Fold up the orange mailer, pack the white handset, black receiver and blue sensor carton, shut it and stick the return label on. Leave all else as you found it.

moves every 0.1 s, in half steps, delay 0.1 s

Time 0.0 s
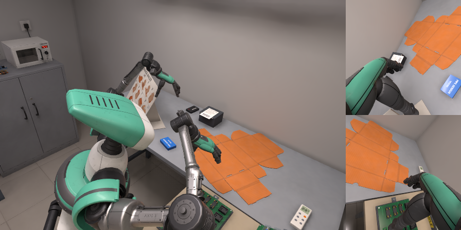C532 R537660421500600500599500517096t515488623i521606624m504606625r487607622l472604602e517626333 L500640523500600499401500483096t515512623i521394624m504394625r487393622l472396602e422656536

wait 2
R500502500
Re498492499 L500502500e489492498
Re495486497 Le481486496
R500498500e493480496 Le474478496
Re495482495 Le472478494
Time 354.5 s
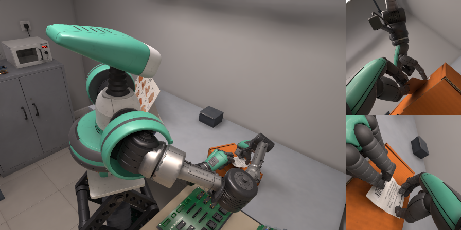C532 R593685449520598506470500595029t515525624i524568625m506570625r490540566l479539560e549626355 L575681442570547555452587488000t515460624i523449626m506449625r490457556l478458551e472667474

R501530496i500502501
Lt499491497m499505497
R503530495 Lt499490497i499505498m499506497
Ri501504501 Lt499489496m499506496
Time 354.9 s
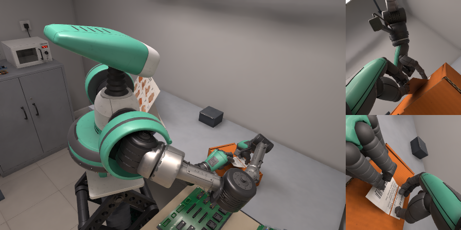C532 R593685450520598508470499595029t514524624i523567624m506570625r490540566l479539560e549626355 L575681442570547555452587488000t515460624i523448626m506449625r490457556l478458551e472666474

Rt501501500i501505502
Lt499491497m500506497
Ri501506502 Lt500497499i500502499m500502499
Rt502501500 Lt500501500i500499500m500499500
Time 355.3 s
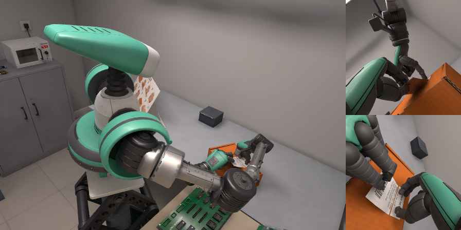C532 R593685450520598508470499595029t514524624i523567624m506570625r490540566l479539560e549626355 L575681442570547555452587488000t515460624i523448626m506449625r490457556l478458551e472666474

Ri501507502 Lt500502500
Lt500502500i500498500m500498500
Ri502508502 Lt500502500i500497500m500497500
Lt500506500i500492500m500492500r500501501l500501501
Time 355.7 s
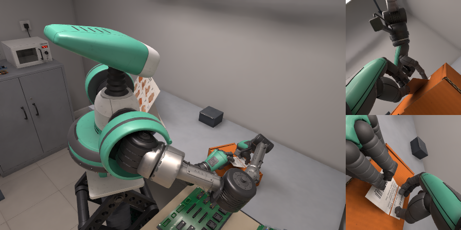C532 R593685450520598508470498595029t514524624i523567625m506570625r490540566l479539560e549626355 L575681442570547555452587488001t515463624i524447626m506448625r490457556l478458551e472667474

Rt502502501i502509503 Lt500512499i500487500m500488500r500500503
Lt499513500i500490500r500501505l501502505
Ri501510503 Lt499511499r500503505l501501504
Lr500502506l501501506
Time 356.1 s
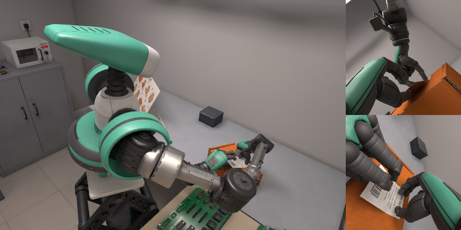C532 R593685450520598508470498595029t515525625i524567625m506570625r490540566l479539560e549626355 L575681442570546555452587488024t516475624i524435625m506436625r490457559l478460553e472667474

Rt502501500i501511502 Lr500500503
L502500500t498501500r500499503l501501504
Lt498500500r500500502l500500502
Ri502512501 Lt498498500
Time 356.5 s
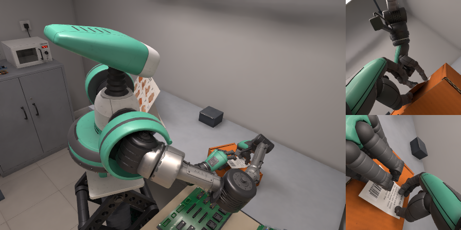C532 R593685450520598508470498595028t515525625i523567626m506570625r490540566l479539560e549626355 L575681442570546555452587488029t516479624i524435626m506435625r490459564l479461559e472666474

Rt502500499 Lt498497500
Ri502512501 L500502500t498497500r500501501
Ri502512502 L489502496t499497501l501500500
Rt502499500 L474502494
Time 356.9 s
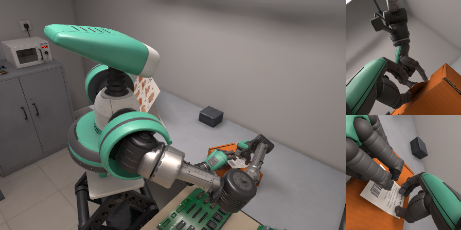C532 R593685449520598508470498595029t515525624i524568625m506570625r490540566l479539560e549626355 L575681442570546555452587488026t515476624i524435626m506435625r490460566l478461559e472667474

L463502490
L463502492t500498500
Ri501513502 L467502491t501497500e485508508
R501526498 L466500496e484506512
